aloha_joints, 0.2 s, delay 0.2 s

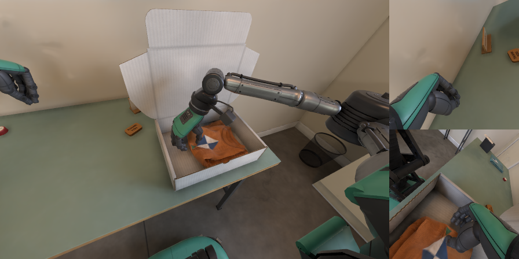R joints 87 60 -78 117 95 -73 -36, 428 -153 43, 1 -25 -97, -1 97 -25, 32, tips 15 23 124, 21 70 125, 4 70 125, -13 71 122, -28 72 109. L joints 89 50 -61 79 78 -72 -6, 656 269 148, -1 7 -100, -87 50 4, 0, tips 15 -41 124, 21 -51 125, 4 -49 125, -13 -50 122, -28 -53 109. Torso joints 179. Base. Head -22 36. Camera 170 -33 422, 61 -30 -73, -37 -93 8
[1.558, 0.867, -1.065, 1.371, 1.358, -1.262, -0.104, 0.00, 0.015, -0.041, 0.124, 0.021, -0.051, 0.125, 0.004, -0.049, 0.125, -0.013, -0.050, 0.122, -0.028, -0.053, 0.109, 1.513, 1.051, -1.367, 2.044, 1.665, -1.283, -0.633, 0.34, 0.015, 0.023, 0.124, 0.021, 0.070, 0.125, 0.004, 0.070, 0.125, -0.013, 0.071, 0.122, -0.028, 0.072, 0.109, 0.179, 0.000, 0.000, 0.000, -0.385, 0.630]

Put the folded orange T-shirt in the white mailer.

[1.558, 0.866, -1.065, 1.371, 1.358, -1.262, -0.104, 0.00, 0.016, -0.045, 0.123, 0.021, -0.048, 0.125, 0.004, -0.049, 0.125, -0.013, -0.050, 0.122, -0.028, -0.053, 0.109, 1.499, 1.067, -1.354, 2.043, 1.695, -1.258, -0.657, 0.34, 0.015, 0.023, 0.124, 0.021, 0.071, 0.125, 0.004, 0.070, 0.125, -0.012, 0.071, 0.122, -0.028, 0.073, 0.109, 0.179, 0.000, 0.000, 0.000, -0.385, 0.630]
